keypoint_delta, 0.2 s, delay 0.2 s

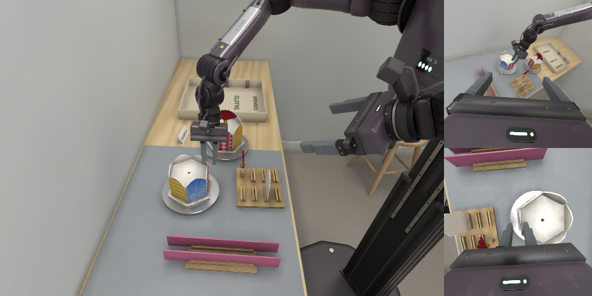R -36 604 649, -2 96 -29, -100 0 5, 22. L 192 306 423, -58 54 61, 62 -19 76, 110. Base. Camera 757, 1 65 76, 100 -1 0

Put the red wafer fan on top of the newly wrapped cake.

R561483536501499500501499499 L501500500499500501499500501 B500500500
